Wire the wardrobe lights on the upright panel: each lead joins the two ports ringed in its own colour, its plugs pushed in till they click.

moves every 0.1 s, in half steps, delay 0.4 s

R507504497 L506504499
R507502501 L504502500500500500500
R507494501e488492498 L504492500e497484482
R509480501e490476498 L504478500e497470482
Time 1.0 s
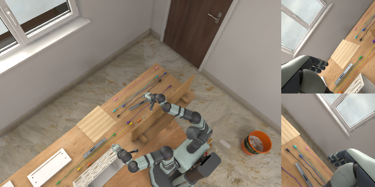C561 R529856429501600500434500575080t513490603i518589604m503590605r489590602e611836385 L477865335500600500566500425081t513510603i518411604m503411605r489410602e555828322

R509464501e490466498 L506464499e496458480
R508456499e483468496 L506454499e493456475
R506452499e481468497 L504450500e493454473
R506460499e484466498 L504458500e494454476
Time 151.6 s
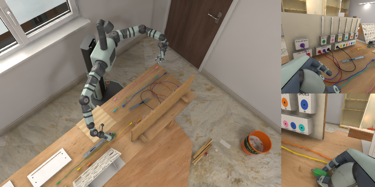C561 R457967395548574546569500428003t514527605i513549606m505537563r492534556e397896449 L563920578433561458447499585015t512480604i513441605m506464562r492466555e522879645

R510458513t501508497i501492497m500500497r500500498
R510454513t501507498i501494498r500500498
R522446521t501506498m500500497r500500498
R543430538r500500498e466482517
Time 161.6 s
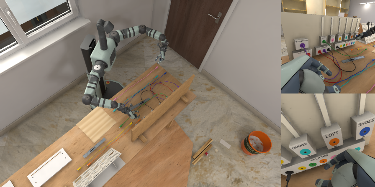C561 R510938432571555545529537411014t512521604i513559606m506536562r492534555e402885446 L563920578433561459447499585015t512480604i513441605m506464562r492466555e522879646

R449558463465466500500
R464552476474474500500
R479540487480482500500
R491520495
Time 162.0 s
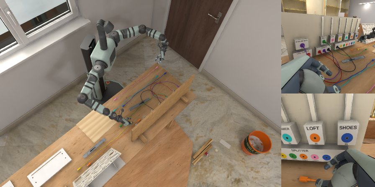C561 R494948420557568546554511417014t512521604i513559606m506536562r492534555e395886449 L563920578433561459447499585015t512480604i513441605m506464562r492466555e522879646

hold
R500498504500500500500
hold
R502500506i500498500
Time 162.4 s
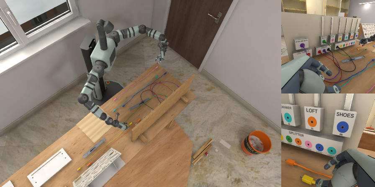C561 R489957416551574544565500424014t512521604i513559606m506536562r492534555e397886448 L563920577433561459447499585015t512480604i513441605m506464562r492466555e522879646

R514514518500498500500t501502500i500496499
R528530529500494500500t501508499i501491498m500501499r500500499
R528538529500494500500t501500500i500499500m500501501r500499500
R519538520500496500500t500504499i500496499m499500500r500500499
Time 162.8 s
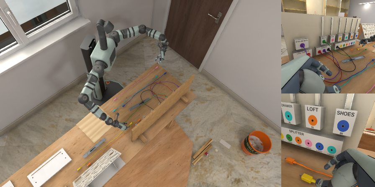C561 R489958416551574544565500424014t512521604i513559606m506536562r492534555e397886448 L563920578433561459447499585015t512480604i513441605m506464562r492466555e522879646

R510530513500498500500t500498501i499503501m500500501r500500501
R506520508500498500500t500502501i500498501
Rt500502501i500498501
Rt499504500i500495500
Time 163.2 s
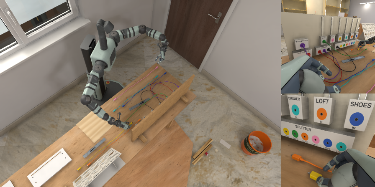C561 R495966422549574546568500427008t513524604i513553605m505537562r492534555e404888446 L564920577433561459447499585015t512480604i513441605m506464562r492466555e522879646

Rt499505500i500493500
R498502501t499505500
Rt499505500i501494500
R497500503t499506498i501494498r500500499
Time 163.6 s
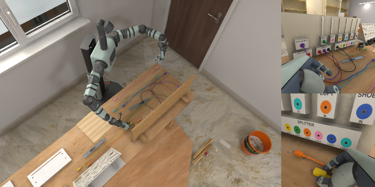C561 R495967422549574546569500428006t514525605i513552606m506537562r492534556e406889445 L563920578433561458447499585015t512480604i513441605m506464562r492466555e522879646

R497488503500502500500t500512496i502488495m500500498r500500498
R501472506503506501500t500518493i503482492m500500497r500500497
R506452515511520500500t501515494i503485493
R513442525520536500500t501509497i502491497m500500497r500500498
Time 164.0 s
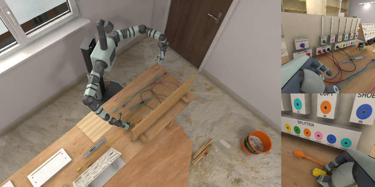C561 R495967422549574546569500427002t514528605i513549607m506537562r492534556e406889446 L563920578433561458447499585015t512480604i513441605m506464562r492466555e522879646

R521448534527546502500t501507497i501492497m500500497r500500498
R528458540527550502500r500500498
R532472545529550501500t501508498i501492497m500500497r500500498
R535480546529550501500r500500498
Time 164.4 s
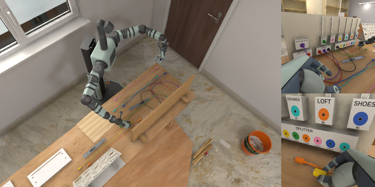C561 R497959425555571544558506419001t513528604i514548606m506537559r492534553e400887447 L563920577433561459447499585015t512480604i513441605m506464562r492466555e522879646

R538486547529550503500
R539488546529550503500m500500498r500501498
R541492545527550502500
R543498545527552502500e596500489
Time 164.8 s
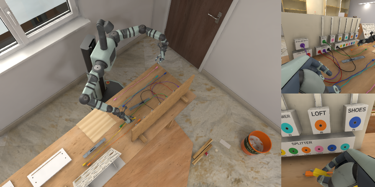C561 R504953433569563536526525407002t513528604i514548605m506537556r492534550e401887447 L563920578433561459447499585015t512480604i513441605m506464562r492466555e522879646

R545500544529552501500e611496494
R544506542529552503500t502508498m500501499r500501499e622496504
R548502536527552502500t502509497
R550508535529552501500t502511497i501490497r500501499
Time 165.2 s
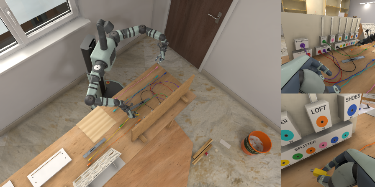C561 R513951441578559521492543410002t513528605i514549605m506537554r492535549e416886444 L563920578433561459447499585015t512480604i513441605m506464562r492466555e522879646

R553510527529552501500t502509497i501492497r500501499
R554512520529552501500t502507498
R554514509527548502500
R551514498522540501500
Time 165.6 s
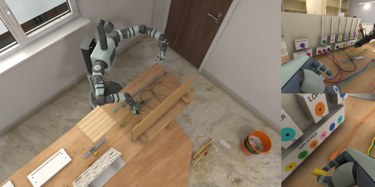C561 R524953449582557503461559429002t514528604i514549606m506538553r492536548e440885446 L564920578433561458447499585015t512480604i513441605m506464562r492466555e522879646

R538512488513524501500i501492498
R522508486
R509502490
hold
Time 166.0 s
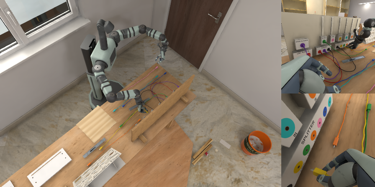C561 R536956450580559486441569458002t514528604i513549605m506538553r491536547e459885454 L564920578433561458447499585015t512480604i513441605m506464562r492466555e522879646

hold
hold
R502496499497500497500
R503496497494500496500
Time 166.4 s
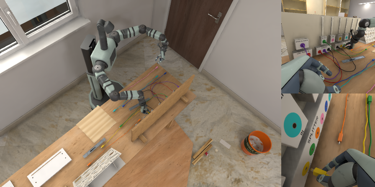C561 R539957448579559484440570462002t515528604i513549606m506538553r491536547e462886455 L563920578433561458447499585015t512480604i513441605m506464562r492466555e522879646

R505496496494500496500
R503498497
R502498495
R502498495
Rt500508498
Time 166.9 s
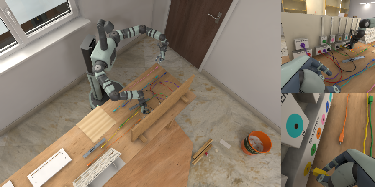C561 R540957448580558483441570460002t515528604i513549606m506538553r491536547e462886455 L564920578433561458447499585015t512480604i513441605m506464562r492466555e522879646

hold
hold
R499500498t500509497i502490496
R501500497499500498500t500510497i502489496
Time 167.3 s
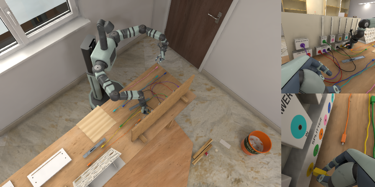C561 R541957446580557482441570459002t515528604i513549606m506538553r491536547e462886456 L564920578433561458447499585015t512480604i513441605m506464562r492466555e522879646

R503500497
R504498494t502511497i502488496
R506498493t502513495i502486494
R508498492t503515494i503484493
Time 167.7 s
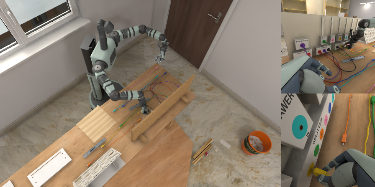C561 R541957446580557482441570459002t514528604i513549606m506538553r491536547e462886456 L564920578433561458447499585015t512480604i513441605m506464562r492466555e522879646

R508498492t503517493i503482492
Rt504519493i504480491
Rt504520492i502477489
Rt504520492
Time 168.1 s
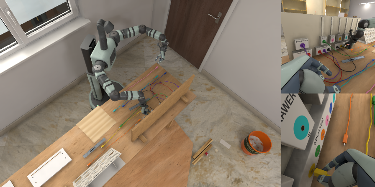C561 R541957446581557482442570459002t513529604i513549605m506538553r491536547e462886456 L563920578433561458447500585015t512480604i513441605m506464562r492466555e522879646

hold
hold
R504496498t506524490i505474487
R507496497t507528486i506471483
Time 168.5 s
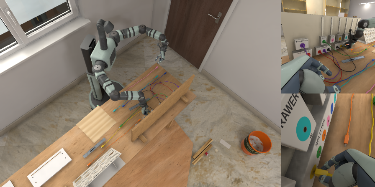C561 R542957445580557482442570459001t510530603i514549605m506538553r491536547e463886456 L563920578433561458447499585015t512480604i513441605m506464562r492466555e522879646

R513494494i506470483
R517492493
R518492492
R520492491
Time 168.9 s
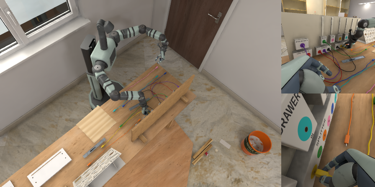C561 R542957444580557482442570459000t508530603i513549605m506538553r491536547e463886456 L563920578433561458447499585015t512480604i513441605m506464562r492466555e522879646

R519494494
hold
hold
R508496499t507520491i505475488
